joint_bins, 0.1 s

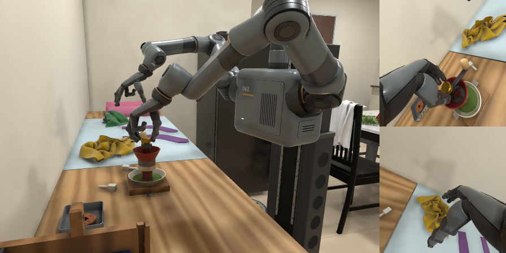R joints 44 136 -45 118 -79 53 -135, 446 -423 1040, -1 0 -100, 87 -50 -1, 96, tips 17 -13 122, 29 107 123, 6 107 125, -13 41 66. L joints 123 42 -109 118 73 -38 76, 501 -117 971, 0 1 -100, -79 62 0, 34, tips 16 -21 123, 26 -72 124, 6 -72 125, -13 -40 66. Torso joints 570. Base. Camera 805 707 1204, -48 -85 -22, -87 49 1

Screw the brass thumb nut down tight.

128 128 129 128 128 128 129 254 128 128 128 128 128 128 128 128 128 128 128 128 133 116 131 124 138 101 166 92 128 128 128 128 128 128 128 128 128 128 128 128 128 128 128 128
